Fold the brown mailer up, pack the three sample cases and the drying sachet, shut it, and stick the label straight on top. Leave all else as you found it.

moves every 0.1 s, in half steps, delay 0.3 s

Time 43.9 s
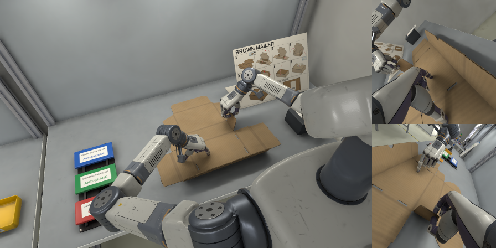C547 R545709448502600495407500464000t517533604i520549604m506543571r490540563l479539556e618660402 L505717399498600508404500472070t515513623i515398624m506457575r490460566l479462560e444663320

R511490479516500507500i502489493m500500497l500500498
R511492479516500507500m500500497r500501497l500501498
R509494477518502506500
R511496475518502506500t501509494m500501498l500501499 Li502511503
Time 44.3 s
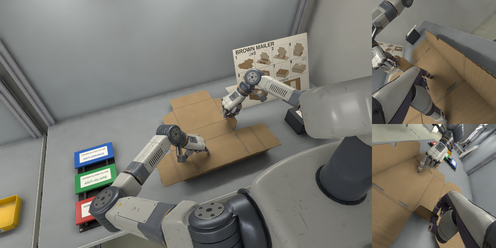C547 R546706446498600506407500464000t517535606i520549607m507544567r490540559l479539554e626662401 L504717399498600508404500472070t515512623i515398624m506457575r490460566l479462560e444663320

R512496474518500508500
R512498474518500506500r499501499l500501499
R511500475518500506500
R511504475516500507500 Lt501500500
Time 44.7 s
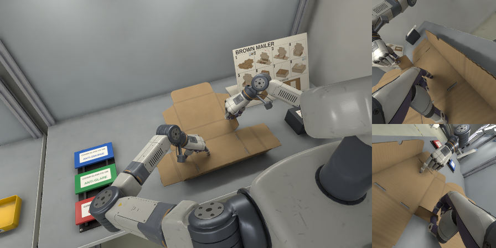C547 R547704442493598520406500465000t517535607i520549607m507544564r490541557l479540552e636665398 L504717399498600508404500472070t515512623i516398625m506457575r490460566l479462560e444663320

R511506475516500507500i503489492m500501499r500502499l500501500 Li501511502
R511508475518500506500
R512510474518500506500
R512512474516500507500
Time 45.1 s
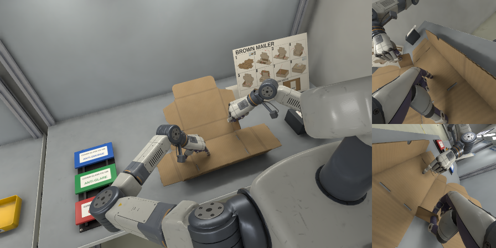C547 R549703437487594533406500465000t517535606i520549607m507545563r490541556l478541551e645667393 L505717399498600508404500472070t515512623i516398625m506457575r490460566l479462560e444663320

R511516475518500506500 Lt501499500
R511518477518500506500 Lt501497500
R511520477516500507500 Lt501496501i501511503
R509522479516502507500 Lt500496501
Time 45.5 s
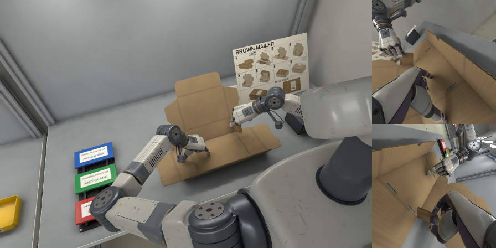C547 R551703432482587545407500464000t517535606i520549607m507546563r490543556l478542551e653669388 L505717399498600508404500472070t515512623i516398624m506457575r490460566l479462560e444663320

R508522482515502505500 Lt501498501
R505524485513506503500 Lt500498500
R503524487511510504500
R500524490509512502500 Lt500498500
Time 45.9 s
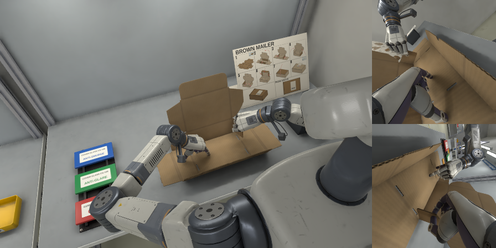C547 R553705428479580556406500465000t517535606i520549607m507546563r490543556l478542551e660671382 L505717398498600508404500472068t516510623i515398625m506457575r490460566l479462560e444663320

R499522494509510502500 Lt500499500
R500518500504506501500
Rt501508495
hold
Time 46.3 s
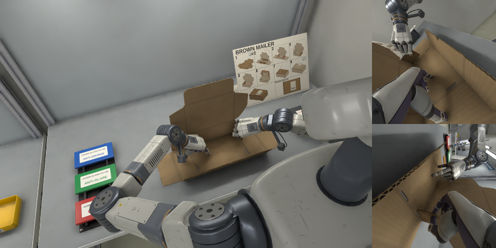C547 R553707424480573565404500471000t517535606i520549607m507546563r490543556l478542551e662675377 L505717398497600508404500472066t516509623i515398625m506457575r490460566l479462560e444663320

hold
hold
Li502511502
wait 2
Li503511503
hold
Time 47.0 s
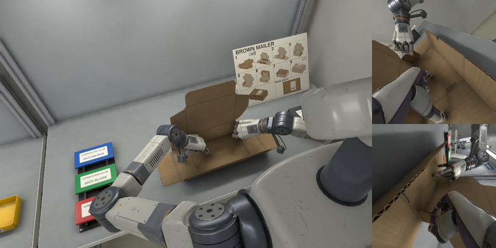C547 R553708424480572567404499472000t517535606i520549607m507546563r490543556l478542551e662677375 L505717398497600508404500472066t516508623i515398625m506457575r490460566l479462560e444663320

R501512506500502498500t501510494i503486489
R499514504500508498500t502518489i505481483m500499501r500500501
R499516502498512499500t502520487i505479480 L496520499
R498518500498514499500t503522487 L494492499496494509500
R499518502500516498500m500500499r500500499 L486464501497490507500t499502501
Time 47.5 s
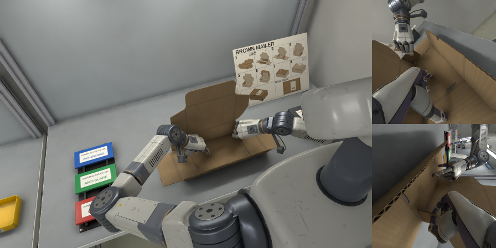C547 R553708424481572567404500473000t517535606i520549607m507545563r490543556l478542551e662677375 L505717398497600508404500472066t516508623i515398625m506457575r490460566l479462560e444663320

L456458496510492500500t499504500
L427472486525498492500i498491498e462474427
L408488483532502488500i498487497e462476408
L405498490534504488500
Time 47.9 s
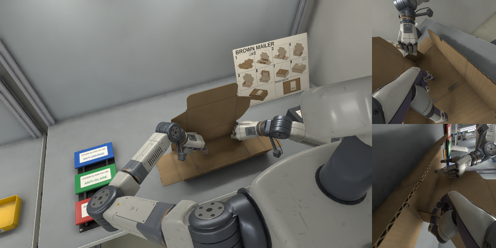C547 R552709423487572568402499482000t517535606i520549606m507545563r490543556l478542551e659682371 L502712398495600508405498468062t515510623i518408627m506457575r490460566l479462560e443661319

R503514505498502499500 L419514513530500495500i499495498
L432526535525496502500
L460536532515496503500
L483542516507498503500
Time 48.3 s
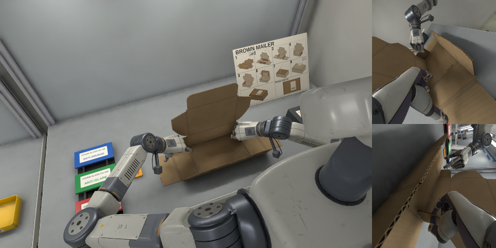C547 R552709423488572569402500483000t517535606i520549607m507545562r490543556l478542551e659683371 L483709396503595531406513470071t515512623i516396624m506457575r490460566l479462560e435657302

L497528505
L498518500500498500500
L498514509497490497500t504498501
L497514515495478495500
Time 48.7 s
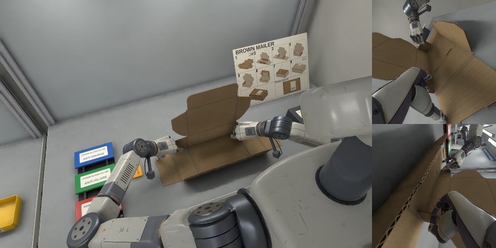C547 R553709423488572568401499483000t517535606i520548607m507545562r490543556l478542551e659683371 L476715402501591541406515469071t513514622i515399625m506457575r490460566l479462560e437660300

L499512521492472492500t505498501
L497512521487472489500t506497502
L497512523485472487500t507496502r500499500
L497512523482474486500t508495502i499496498
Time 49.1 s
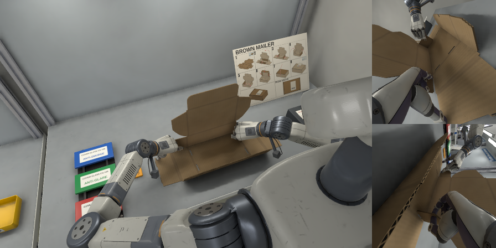C547 R553709423487572568401499483000t517535606i520548606m507545562r490543556l478542551e659683371 L476715404496592539410514458072t511514622i515399625m506457575r490460566l479462560e437660300

L500510525482474484500t509493503i498495498
L502510524481474482500t509492503i498493497
L504512524481474482500t509490504i498492497
L508512527481474482500t510488504i499492497e509502529
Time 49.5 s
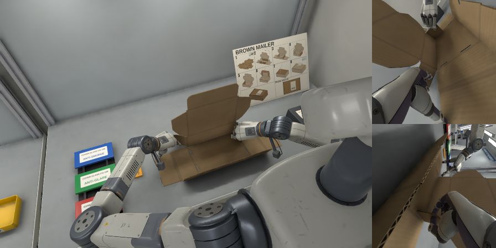C547 R552709423488572568401499483000t517535606i520548606m507545562r490543556l478542551e659683371 L475715408496596527421513440074t512517621i516399625m506457575r490460566l479462560e437660304

L521510528483478481500t509486505i499493497
L529510528488480482500t509484506
L523510519t507484505
L511508504t506483505i500496498
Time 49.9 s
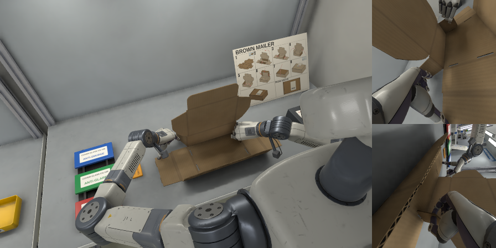C547 R552709423488572568401499483000t517535606i520548606m507545562r490543556l478542551e659683371 L475716412503599513435511425079t515519620i515394623m506457575r490460566l479462560e439660310

L492496481502504501500t506482505
L480480459506512507500t506483505i501495498
Ri506479479 L497472435505518511500t503490502
L520470421502520516500t496505499i501495498
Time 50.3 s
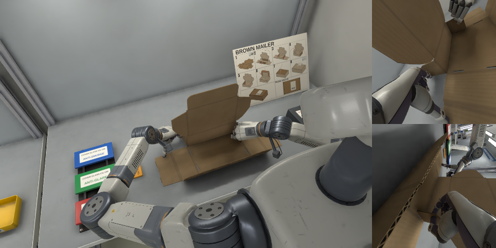C547 R552709423488572568401499483000t517535606i520548606m507545562r490543556l478542551e659683371 L477716414506599508440510421073t517513622i514395624m506457575r490460566l479462560e440661314

L540466427492508516500t494511497i501499500
L548462441481492515500t494512497i500501500
R502508508495502497500 L553460453475482514500
R502506510493502496500 L554466460472478513500i500501500
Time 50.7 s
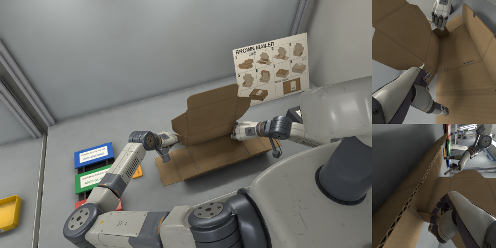C547 R552709423488572568401499483000t517535606i520549606m507545562r490543556l478542551e659683371 L478709399497599510430505429063t520503626i515393623m506457575r490460566l479462560e435656304

R502504510493500496500 L556474475476474510500
R502502508493500497500 L558482486479470507500
R502502508493502497500 L560488494481468505500
R501500506495502495500 L563488497481468505500
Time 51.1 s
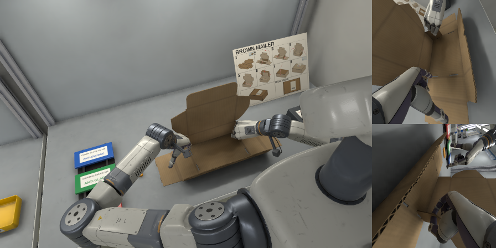C547 R552708423489574566401500483000t517535606i520549606m507545562r490543556l478542551e658682372 L489701388487599491441485421072t515512623i515394623m506457575r490460566l479462560e434652305

L563488497482468504500e533508570
R503504503498500499500 L561492498482468502500
L558496501486468501500
L556500503490466500500
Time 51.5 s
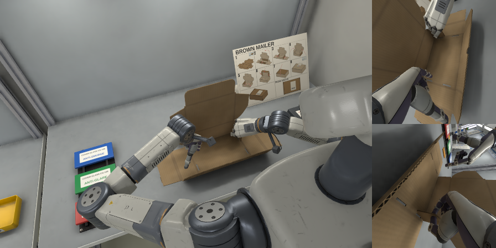C547 R552707424490576564401501483000t517535606i520549607m507545562r490543556l478542551e657681374 L501698386487596476459473413072t515512623i515394623m506457575r490460566l479462560e439655318

L550504505492464502500
L549508507494464501500
L547510509496464499500
L547512507496464499500
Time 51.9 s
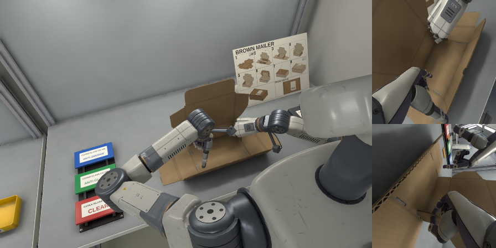C547 R552707424490577563402501483000t517535606i520549607m507545562r490543556l478542551e657680375 L515697385494593463485462409072t515512623i515394623m506457575r490460566l479462560e447657331

L543524506496468501500
L536538506496472501500
L519550504498484499500
L506552501
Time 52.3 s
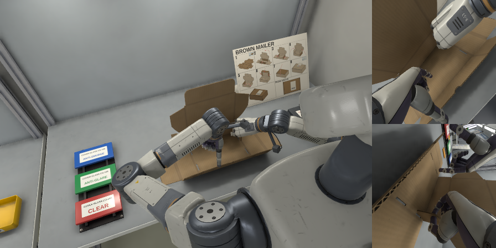C547 R552707424490577563402501483000t517535606i520549607m507545562r490543556l478542551e657680375 L526699387505591459510459409072t515512623i515394623m506457575r490460566l479462560e456662339

L500536500
hold
hold
hold
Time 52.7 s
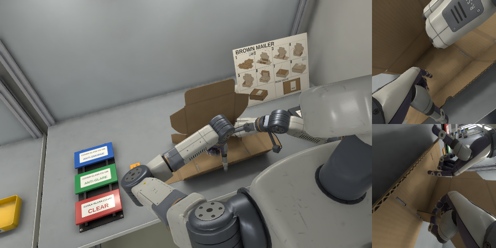C547 R552707424490577563402501483000t517535606i520549607m507545562r490543556l478542551e657680375 L529710387509590458518457411072t515512623i515394623m506457575r490460566l479462560e461668339

hold
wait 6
Rt501516491i504483486 L500518502
R505506503t500505498i501494497 L500530502e501504496
R507504504t500499500i500501500 L500530498
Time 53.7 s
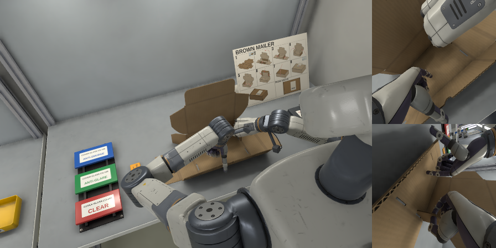C547 R552707424490577563402501483000t517535606i520549607m507545562r490543556l478542551e657680375 L529710387509591459518458411072t515512623i515394623m506457575r490460566l479462560e461668339

R507506504t500496500i499503501
R505506505t500494499i499506500m500500501r500500501 L495528495492506500500t501496501i502496499
R505502505t499483500i496523500m500499505r500499502l500500503 L491526496490514500500t501494502
R505500505t498478507i496529505m500500505r500498506l501498505 L491526496488518501500i503495498
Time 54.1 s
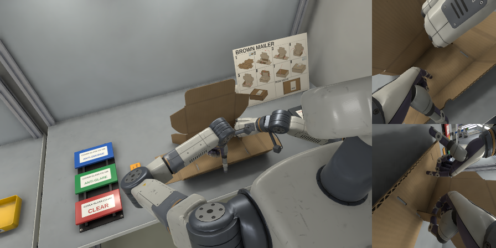C547 R553707424490577563401501483000t517534607i520549607m507545562r490543556l478542551e658680375 L530711388509592462518461410074t514516622i514397624m506457575r490460566l479462560e460668339

R507500504498500500500t499472515i496533516m500500506r500499504l501497506 L489524496486518501500t499494502i504494498
R517490504492498502500t498471515i499533516m500500506r500497504l500499503 L489524496485518499500t497493502
R530478505486496501500t499479509i500523509m500500506r500498503l500500502 L489524496485518499500t496493502i505498501
R536472504482494502500t500489502m500499504r500499503l501499502 L488524495487518499500t495493502i505500502
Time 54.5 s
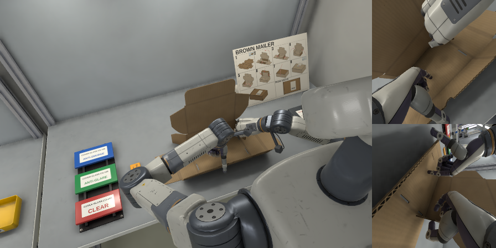C547 R555708424490577563401501483023t516518609i517569609m507544566r490542558l478542554e659679374 L529711388505592462511461408073t518515622i513398624m506457575r490460566l479462560e459667338

R536474504480494503500t501496499i501504499r500500502l501499503 L488524495487520499500i505501501
R535478508480494501500i500504499r500500502l500500501 L491526496486520501500t496496501i505500500
R536486512481496498500r500501502l500500501 L493524496484518502500t497497500
R533496519481498498500 L492524494484520500500t497499500
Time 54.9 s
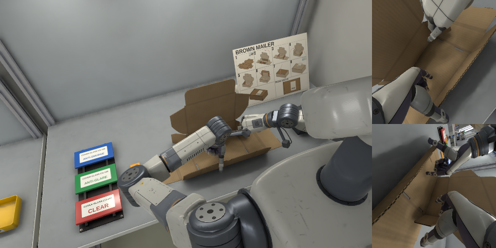C547 R561704424488582556402499480069t515489623i515602625m507544573r490539563l478540558e665673376 L527711388500591460500460409068t516511623i514399625m506457575r490460566l479462560e458666339

R530502522479500499500 L492524492485520499500i504500501
R531494519479502497500 L492524492486518501500t499502499i504501501
R532482513481502496500 L492524492484518504500i504502501
R531488517481500496500 Lt500501499i504502501
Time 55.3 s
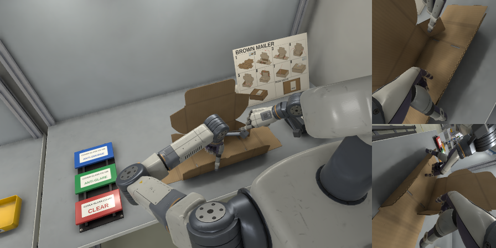C547 R568700425486589543403495478071t515487623i515604624m507543574r490540566l479539559e671666377 L525711389494591458488458410065t514508624i515400625m506457575r490460566l479462560e458664339

R528502524481500496500 L497526488486506501500t500501499i504503501
R517516527481500498500
R509522529481498496500 Lt501500500i504504501
R501528529481498496500 Lt501499500
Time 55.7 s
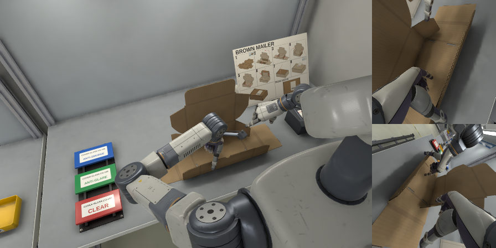C547 R576698428488595530402494479071t515487623i515604624m507543574r490540566l479539560e673661379 L524710389489590458479456413067t514510623i515400625m506457575r490460566l479462560e457663340

R492532529481498496500 Lt501498501i504505502
R488544529480498494500 Lt501496501
R485556530482498492500 L498526492i504507502
R485566522483504488500i497495502 Li505508502
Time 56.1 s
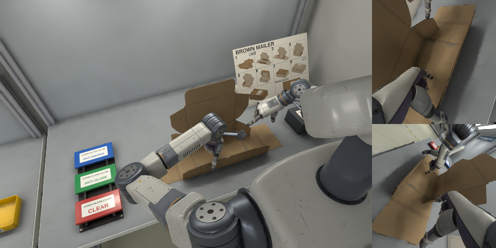C547 R578701433488598516403492479072t515487623i516605624m507543574r490540566l479539560e668663382 L524710389489590458478457413068t515511622i515400625m506457575r490460566l479462560e457663339

R481568508486514485500i494493502
R487526478494524491500i499499500
R494508448499530496500i500501500
R488502441501534498500 Li502504501
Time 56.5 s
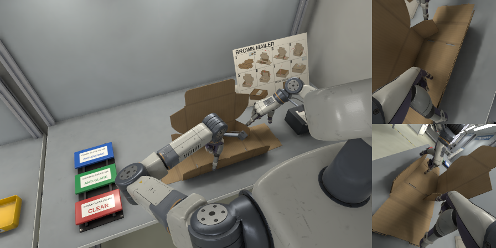C547 R577709436488599501403488478072t515487623i516606624m507543574r490540566l479539560e659666386 L524710389489590458478457413064t516508623i516402626m506457575r490460566l479462560e457663339

R475502448500534498500 Li502505501
R465504457498532500500 Lt499500500i502506502
R460502462500532500500
R453500468500532500500 Li501506501
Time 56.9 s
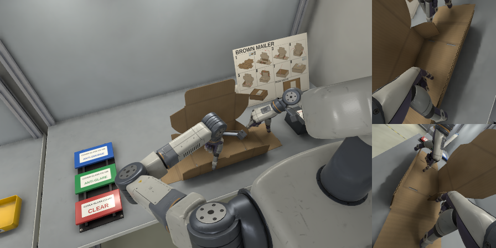C547 R574712428492600500400492499072t515487623i515605624m507543574r490540566l479539560e665668381 L524710389489590458478456413063t516508623i516402626m506457575r490460566l479462560e457663340

R446500480500530500500 Li502505501
R441502504500520500500i501502499 Li502505501
R441504518e448518525 Li502504501
R463502517 Lt500499500
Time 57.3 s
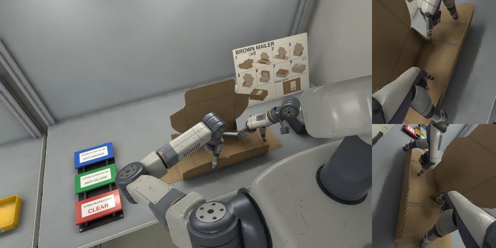C547 R566713419492600502403492523071t515487623i515605624m507543574r490540566l479539560e666671378 L524710390489590458478456413063t515508623i516403626m506457575r490460566l479462560e457663340

R492500508i500503499
R529498491
R557496482500496500500i499502499 Li502503501
R567496496498482500500i499500499
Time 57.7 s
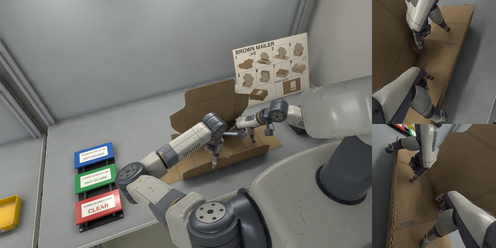C547 R555713421492600503405492532072t515487623i516605624m507543574r490540566l479539560e657675381 L524711390489590458477456413063t515508623i516403626m506457575r490460566l479462560e457663340

R566496517498470500500i500499500
R571496524498466500500i500499501
R577498515500466500500 Li502503500
R588500498500468500500 Li502502500
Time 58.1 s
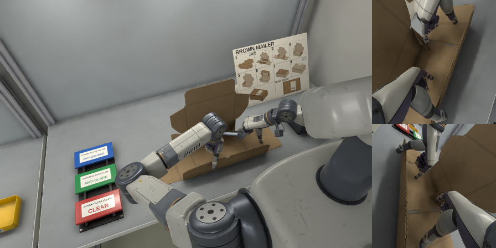C547 R565712419492600502404492526072t515487623i515606623m507543574r490540566l479539560e666670378 L524710389489590458477456413063t516507623i515402626m506457575r490460566l479462560e457663340

R595502484498470500500
R596504473498472500500
R589504460500476500500 Li502503501
R568506439500484498500 Li502504501
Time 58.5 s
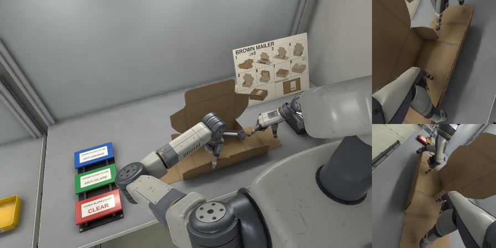C547 R582711421491600500400491501072t515487623i515606624m507543574r490540566l479539560e676661375 L524711390489590458477456413063t516508623i515402625m506457575r490460566l479462560e457663340

R543506422500492498500
R503506425 Li502505501
R466506444 Li502506502
R447506484 Li502507502
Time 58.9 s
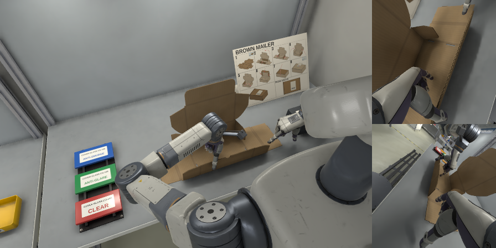C547 R601711411491600499402491485072t515487623i515605624m507543574r490540566l479539560e688651366 L524711390489590458477456413063t516508623i515402625m506457575r490460566l479462560e457663340

R440504524
R443504555498500500500
R444502569
R433502557m499501501
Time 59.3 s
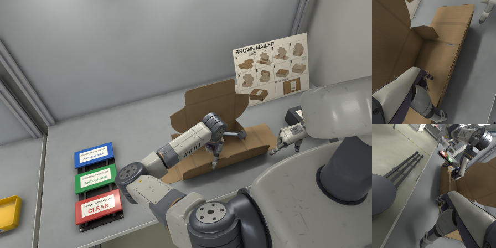C547 R596712400492600499402492483072t515487623i515605624m507543574r490540566l479539560e690649364 L524710390489590458477456413063t516508623i515402626m506457575r490460566l479462560e457663340

R417502532 L495526487488500503500
R413500496
R420500467i499502499
R441500448i499503499
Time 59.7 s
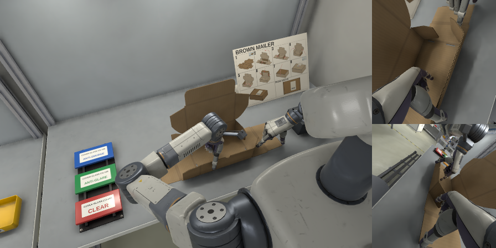C547 R584713411491600498402491483071t515487623i516604624m506543574r490540566l479539560e677662373 L525711390489590458477456413063t515508623i515403626m506457575r490460566l479462560e457663340

R460502444e492508500
R479502464i500503499
R493500487
Lt500499500
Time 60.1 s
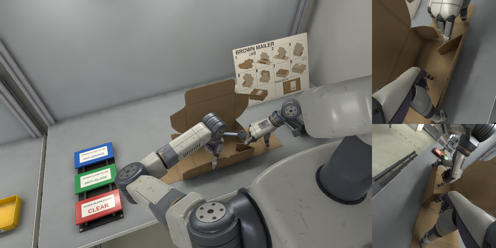C547 R567713406492600498402492483072t515487623i515604624m506544575r490540566l479539560e667669378 L524711390489590458477457413063t516508623i516403626m506457575r490460566l479462560e457663339

hold
hold
Ri501500500
Rt500507502i501497501
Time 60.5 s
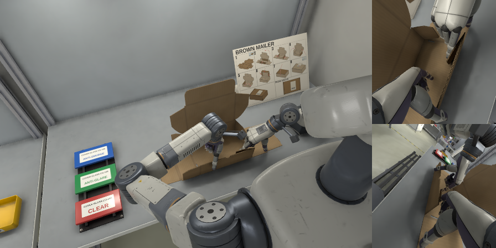C547 R565713401491600498402491484073t515487623i514607623m506544575r490540566l479539560e667669378 L524711390489590458478457413063t516507623i515403626m506457575r490460566l479462560e457663339

R509498522t500515502i501488502
R522496548t500515501i500483499
R543494560i500485496
R562494555500498500500i500486486
R568496554500494500500i501488484
R564502555500490500500i501494490 Lt501500500
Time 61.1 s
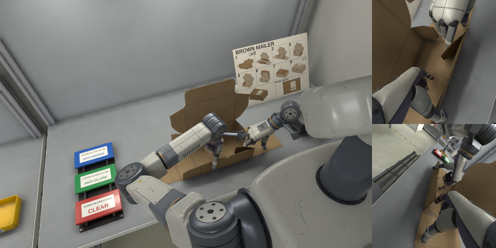C547 R567712406491600498402491484055t515499624i515594625m506544575r490540566l479539560e667668378 L524711390489590458477457413063t516507623i516402626m506457575r490460566l479462560e457663339

R557504557500486500500t500505493i501497495 L495524489486504503500
R555506557500484498500t500511486 L493524489486508503500
R549506552500484498500t500511484i500499499 L493524489487510505500
R544506547500486500500t500507491i500498499 L493524487487510505500
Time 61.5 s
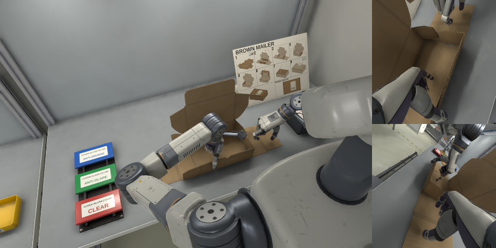C547 R581711417491600498403491479042t515504624i516577609m506544575r490540566l479539560e672663377 L525711390489590458478457413063t516507623i515403626m506457575r490460566l479462560e457663339

R526504531500490500500t500505504i501492498m500500498r500500498l500500499 L493524487486510503500
Rt500499500i500501500m501500500r499500500l501500500 L491524490486508503500i502505501
R499502502t499501498i500498500m501500500 L489524490488508503500
R498502500t500499493i499505501m500500501r500500501l500500501 L489524490489510505500
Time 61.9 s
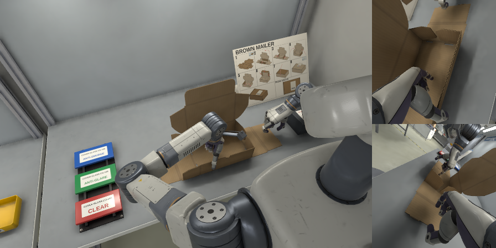C547 R593712428491600497406491468029t516516609i516576607m506544575r490540566l479539560e671662380 L524710390486590458473456414063t518508623i515403626m506457575r490460566l479462560e457662340

Rt500500496
Li501503501
L493524487488502503500
hold
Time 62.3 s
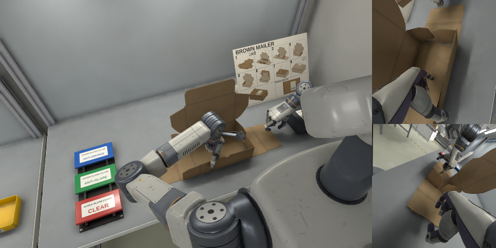C547 R594712430492600497406491466026t516518609i516574607m507544574r490540566l479539560e670662381 L524710390483590459467455417062t519508623i516404626m506457575r490460566l479462560e457662340

hold
L493524489489500505500i501502500
hold
Li501501500
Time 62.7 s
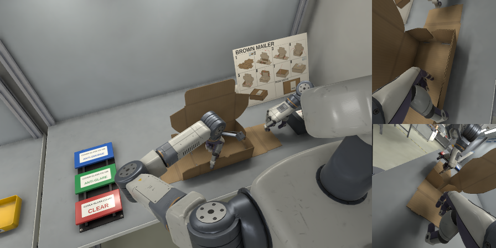C547 R594712430492600497406491466028t516517607i516577607m506544574r490540566l478539560e670662381 L523710390483589459466455417062t519508623i516404626m506457575r490460566l479462560e457662340

Lt499500500
hold
hold
Li500502501
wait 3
R499524502 Li501501500
R499546502 Li501500500
